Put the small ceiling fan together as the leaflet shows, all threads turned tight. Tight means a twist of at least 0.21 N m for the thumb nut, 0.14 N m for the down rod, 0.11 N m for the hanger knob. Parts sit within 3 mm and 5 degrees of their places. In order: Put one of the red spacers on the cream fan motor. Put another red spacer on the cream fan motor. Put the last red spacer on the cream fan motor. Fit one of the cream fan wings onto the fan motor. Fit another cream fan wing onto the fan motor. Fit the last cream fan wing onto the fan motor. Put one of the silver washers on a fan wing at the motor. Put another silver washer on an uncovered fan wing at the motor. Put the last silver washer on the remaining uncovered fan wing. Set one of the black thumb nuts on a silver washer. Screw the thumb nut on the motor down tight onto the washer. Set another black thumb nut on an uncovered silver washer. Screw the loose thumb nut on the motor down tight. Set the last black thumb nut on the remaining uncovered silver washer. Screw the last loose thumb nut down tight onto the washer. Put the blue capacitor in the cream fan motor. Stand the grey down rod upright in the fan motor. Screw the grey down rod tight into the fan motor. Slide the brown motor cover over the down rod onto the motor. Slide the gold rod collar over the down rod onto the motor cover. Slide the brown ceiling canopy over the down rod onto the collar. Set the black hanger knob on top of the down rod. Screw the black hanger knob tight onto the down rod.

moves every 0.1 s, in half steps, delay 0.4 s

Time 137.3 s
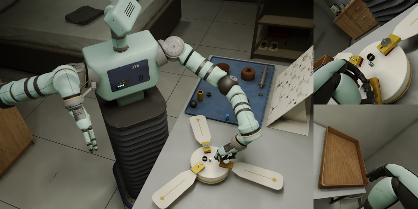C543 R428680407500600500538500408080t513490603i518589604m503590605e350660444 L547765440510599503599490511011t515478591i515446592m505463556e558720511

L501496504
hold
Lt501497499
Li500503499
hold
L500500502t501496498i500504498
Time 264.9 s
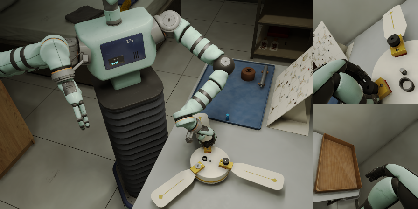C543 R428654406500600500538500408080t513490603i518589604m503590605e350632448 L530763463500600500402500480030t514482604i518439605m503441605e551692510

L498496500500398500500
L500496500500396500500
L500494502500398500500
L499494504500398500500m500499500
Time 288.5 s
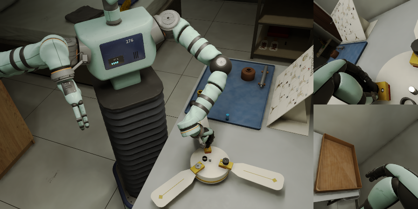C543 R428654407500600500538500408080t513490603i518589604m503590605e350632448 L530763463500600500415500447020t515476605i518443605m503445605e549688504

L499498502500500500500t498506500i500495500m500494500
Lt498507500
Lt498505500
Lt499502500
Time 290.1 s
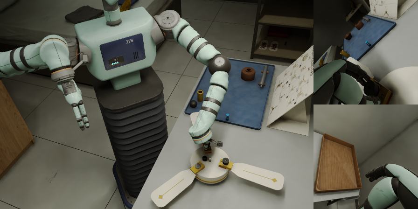C543 R428654407500600500538500408080t513490603i518589604m503590605e350632448 L529762463501600500494500400035t513485605i518437606m503437606e546684500

L501498504498398500500e546494555
L501498504498398500500
L501496504498398500500t500495500i500505500m500505500
L501498504498400500500t500494500i500506500m500511500
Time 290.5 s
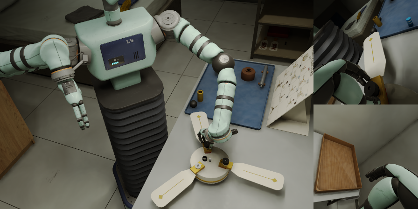C543 R428654407500600500538500408080t513490603i518589604m503590605e350632448 L529762463500600500567500426035t513485605i518437606m503437606e553685508

L499498504498398500500t500494500i500506500m500506500e536482567
L499498504498398500500t500495500i500506500m500506500
L499496502496416501500t500495500i500506500m500501500
L497496503496458501500t500498499i500503499m500503499
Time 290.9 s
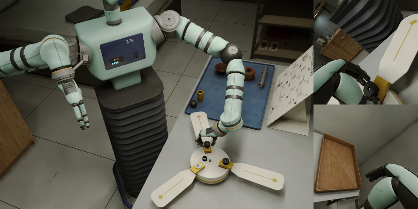C543 R428654407500600500538500408080t513490603i518589604m503590605e350632448 L530762463501600501600499495031t513483605i518439606m503439606e563683523

L499498502498492500500t501488496i499509497m500506497
Lt503478492i499514495m501509496
Lt503475491i499517494m501510496
Lt503475490
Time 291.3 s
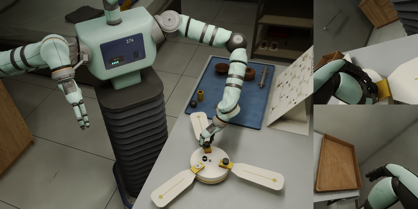C543 R428654407500600500538500408080t513490603i518589604m503590605e350632448 L530762463500600500581499558022t513478605i518443606m503443606e568678532

hold
L499498502m500510496
L499500502500504500500
L499502502500508500500
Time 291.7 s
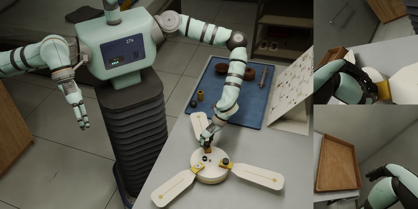C543 R428654407500600500538500408080t513490603i518589604m503590605e350632448 L530763463500600500581500558019t513477604i519445605m504445605e568678532

L499502502500518500500t502477491e495508489
L499502502500536500500
L498502500500550498500
L499502502500556498500
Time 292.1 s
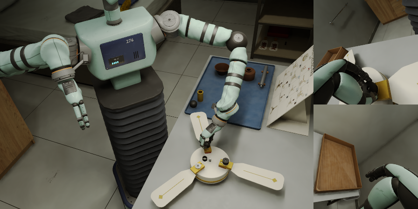C543 R428654407500600500538500408080t513490603i518589604m503590605e350632448 L530763463500600500582500557019t513476604i519445605m503445605e567679532

L499502502500548500500
L499502502502526500500t499477491m501508497
hold
Lt495478492m501506498
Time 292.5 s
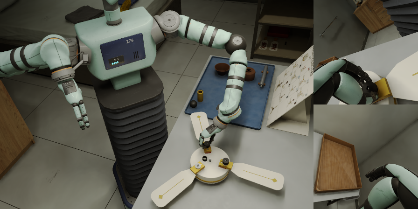C543 R428654407500600500538500408080t513490603i518589604m503590605e350632448 L530763463500600499595500531018t515476604i519445605m503446605e565682527

hold
L499502504500510500500
L499502504500528500500
L497502505500534500500
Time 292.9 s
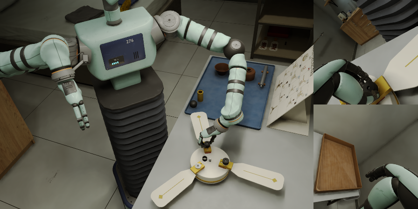C543 R428654407500600500538500408080t513490603i518589604m503590605e350632448 L530763462500600500599500516018t518476604i518445605m503447605e564683525

L499502502500522500500t493478492
hold
hold
Lt490479492i499515495
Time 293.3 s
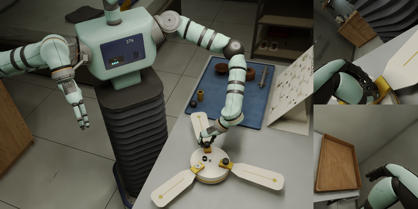C543 R428654407500600500538500408080t513490603i518589604m503590605e350632448 L530763463500600500600500504017t518476604i518445605m503447605e563684523

L499502502500498500500t496488496i499509497m501503498
L499500502500488500500t499498500i500502500m500501500
L499498502500480498500t500501500i501499500m500499500e507492513
L499498504500480498500t500501500i501498500m500498500
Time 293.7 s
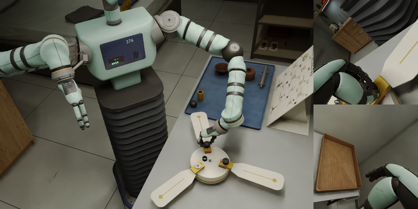C543 R428654407500600500538500408080t513490603i518589604m503590605e350632448 L530763463500600500600500498017t519476604i518445605m503447605e562684522

L499496504500484500500t500501500i500498500m500498500
L499494502500488500500t500502500i500498500m500497500
L499494502500492500500t498508500i500493500m500491500
Lt496507500i500494500
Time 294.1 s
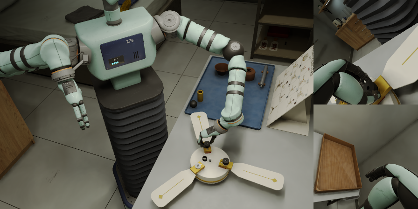C543 R428654407500600500538500408080t513490603i518589604m503590605e350632448 L530763462501600500600499510020t519478604i518444605m503446605e564683524

L499498502500498500500t495505500
hold
Lt497501500m501500500
Lt498495500i500505500m501504500
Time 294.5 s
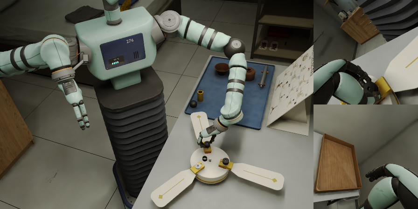C543 R428654407500600500538500408080t513490603i518589604m503590605e350632448 L530762463501600500598499518030t518482604i518439605m503440605e564682526

L500496502498498500500t499489500i500511500m500510500
L500496502498492500500t500497500i500502500m500501500
L500498502500482500500t501490498i499506498m500503499
L500498502500482500500t501482494i499510496m500504498
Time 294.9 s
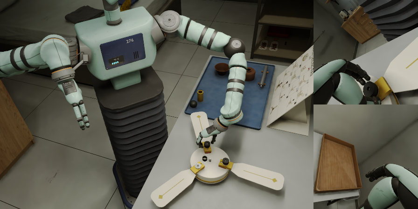C543 R428654407500600500538500408080t513490603i518589604m503590605e350632448 L530763463501600500598499518035t513485604i518437605m503437605e564682526

Lt501483496i499511497
L498496500500500500500t500491498i500507499m500502500
Lt501489497i500509498m500502500
Lt501486496i499511497m500503499
